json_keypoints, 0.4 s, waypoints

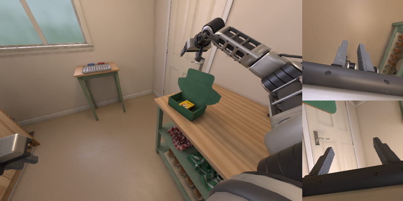R 580 -558 361, 74 -35 -57, 42 91 0, 84. L 416 219 160, 30 -1 -95, 0 -100 1, 22. Base. Head -29 35. Camera 117 -42 484, 71 -39 -58, -48 -88 0
{"right": {"points": [491.2, -516.5, 429.9, 558.5, -605.0, 361.0, 602.3, -510.8, 361.1]}, "left": {"points": [379.2, 219.7, 274.0, 415.8, 198.0, 159.8, 415.6, 240.1, 159.5]}, "base": [0.0, 0.0, 0.000], "head": [-0.500, 0.619]}

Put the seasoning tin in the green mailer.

{"right": {"points": [491.3, -516.5, 430.0, 558.5, -605.0, 361.1, 602.2, -510.8, 361.0]}, "left": {"points": [379.0, 220.3, 274.5, 415.8, 198.4, 160.5, 416.0, 240.5, 160.2]}, "base": [-18.2, 0.0, 0.005]}
